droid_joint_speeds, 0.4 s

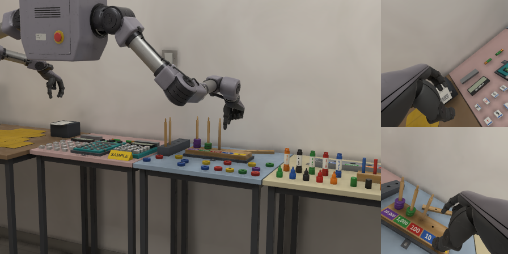R joints 0 45 97 56 -50 0, 507 -466 166, 10 19 -98, 99 7 12, 38, tips 15 9 125, 24 81 126, 5 44 75, -11 40 66, -27 38 59. L joints -25 76 120 40 -45 43, 439 462 243, 0 0 -100, -100 0 0, 48, tips 15 -15 124, 23 -78 125, 5 -78 125, -11 -40 66, -27 -38 59. Torso joints 531. Base. Camera -1507 -1339 526, 87 46 -17, 47 -88 1

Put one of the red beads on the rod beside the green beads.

[-0.25, -0.09, -0.19, -0.29, 0.19, 0.63, 0.68, 0.000, 0.005, 0.000, 0.000, 0.000, 0.000, 0.000, 0.000, 0.000, 0.000, 0.000, 0.000, 0.000, 0.000, 0.000, 0.01, -0.01, 0.00, 0.00, -0.01, -0.01, 0.50, 0.000, 0.000, 0.000, 0.000, 0.000, 0.000, 0.000, 0.000, 0.000, 0.000, 0.000, 0.000, 0.000, 0.000, 0.000, 0.000, 0.000, 0.000, 0.000]
